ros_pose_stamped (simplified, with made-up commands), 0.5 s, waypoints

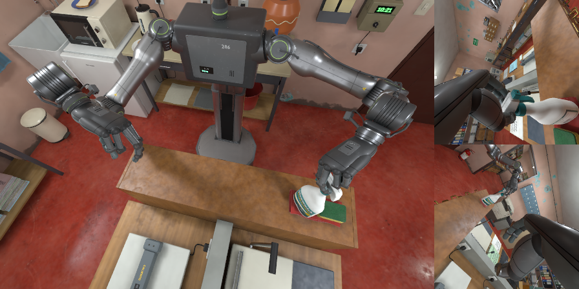R 699 -130 350, 51 19 -84, -9 98 17, 60, tips 18 17 148, 29 94 150, 7 95 149, -12 48 78, -26 47 70. L 627 474 261, 48 19 -86, -53 84 -12, 19, tips 18 -31 148, 28 -67 149, 8 -68 149, -12 -52 66, -26 -50 60. Camera 870 215 860, -45 -16 -88, -24 97 -5
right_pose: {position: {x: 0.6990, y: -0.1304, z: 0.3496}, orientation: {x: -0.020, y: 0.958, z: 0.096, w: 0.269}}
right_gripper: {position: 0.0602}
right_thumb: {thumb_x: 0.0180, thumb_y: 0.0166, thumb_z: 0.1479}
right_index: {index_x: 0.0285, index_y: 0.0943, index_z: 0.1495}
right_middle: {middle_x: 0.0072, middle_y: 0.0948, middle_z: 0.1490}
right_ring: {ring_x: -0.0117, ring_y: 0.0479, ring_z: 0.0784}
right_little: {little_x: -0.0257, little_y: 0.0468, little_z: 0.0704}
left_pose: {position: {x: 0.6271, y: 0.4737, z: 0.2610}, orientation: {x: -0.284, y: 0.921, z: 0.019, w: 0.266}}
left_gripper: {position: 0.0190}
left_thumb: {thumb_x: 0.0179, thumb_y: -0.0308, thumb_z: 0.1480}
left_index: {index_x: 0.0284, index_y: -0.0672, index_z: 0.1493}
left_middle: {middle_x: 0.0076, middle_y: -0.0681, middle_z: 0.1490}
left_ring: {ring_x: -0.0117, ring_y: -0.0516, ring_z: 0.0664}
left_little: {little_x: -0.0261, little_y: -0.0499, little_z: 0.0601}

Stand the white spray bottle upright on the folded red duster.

right_pose: {position: {x: 0.6990, y: -0.1302, z: 0.3497}, orientation: {x: -0.020, y: 0.958, z: 0.097, w: 0.269}}
right_gripper: {position: 0.0605}
right_thumb: {thumb_x: 0.0181, thumb_y: 0.0158, thumb_z: 0.1479}
right_index: {index_x: 0.0285, index_y: 0.0945, index_z: 0.1495}
right_middle: {middle_x: 0.0071, middle_y: 0.0949, middle_z: 0.1489}
right_little: {little_x: -0.0255, little_y: 0.0468, little_z: 0.0705}
left_pose: {position: {x: 0.6206, y: 0.4743, z: 0.2679}, orientation: {x: -0.284, y: 0.921, z: 0.019, w: 0.265}}
left_gripper: {position: 0.0259}
left_thumb: {thumb_x: 0.0176, thumb_y: -0.0270, thumb_z: 0.1481}
left_index: {index_x: 0.0285, index_y: -0.0716, index_z: 0.1494}
left_middle: {middle_x: 0.0077, middle_y: -0.0725, middle_z: 0.1494}
left_ring: {ring_x: -0.0118, ring_y: -0.0519, ring_z: 0.0660}
left_little: {little_x: -0.0256, little_y: -0.0499, little_z: 0.0602}
